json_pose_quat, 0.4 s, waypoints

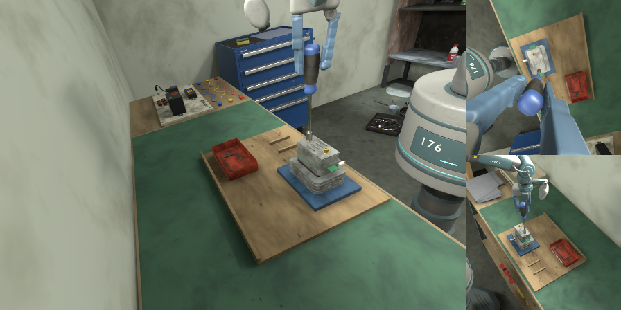R 512 -158 1160, 0 0 -100, 76 -64 0, 32. Base. Camera 862 238 1317, -29 -77 -57, -87 46 -16
{"arm": {"position": [0.512, -0.158, 1.160], "rotation": [0.002, -0.907, -0.421, 0.001], "gripper": 0.032}, "base": [0.000, 0.000, 0.000]}

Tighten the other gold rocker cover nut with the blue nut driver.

{"arm": {"position": [0.501, -0.166, 1.160], "rotation": [0.000, -1.000, 0.017, 0.005], "gripper": 0.017}}
